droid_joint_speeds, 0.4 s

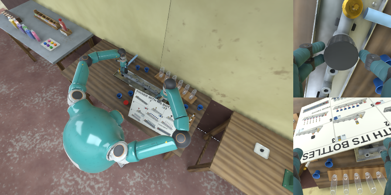R joints 113 63 -76 96 -70 97 149, 467 -171 313, 0 0 -100, 0 100 0, 126, tips 0 -75 146, 12 74 147, -12 74 147. L joints 83 69 -75 72 -85 79 45, 556 394 104, 2 -1 -100, 91 41 2, 54, tips 0 36 145, 12 -35 146, -12 -35 146. Torso joints 470. Base. Camera 38 -390 1219, 36 33 -88, 71 -70 3

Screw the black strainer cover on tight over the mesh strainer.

[0.00, 0.00, 0.00, 0.00, 0.00, 0.00, 0.00, 0.00, 0.000, 0.000, 0.000, 0.000, 0.000, 0.000, 0.000, 0.000, 0.000, 0.01, 0.01, -0.04, 0.01, 0.02, -0.03, 1.97, 0.57, 0.000, 0.000, 0.000, 0.000, 0.000, 0.000, 0.000, 0.000, 0.000, 0.001, 0.000, 0.000, 0.000]
